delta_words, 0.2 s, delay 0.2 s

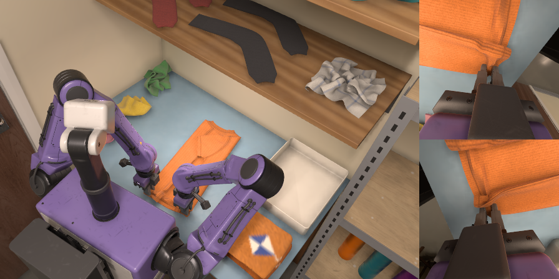R -36 1172 653, 0 100 0, 50 0 87, 14. L -183 1172 733, 0 100 0, -50 0 -87, 14. Base. Camera 1189, 3 76 65, 100 -4 0

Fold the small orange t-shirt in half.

R right 4 down 3 away 6 tipaway 0 close 7 L right 4 down 3 away 6 close 7 B500500500
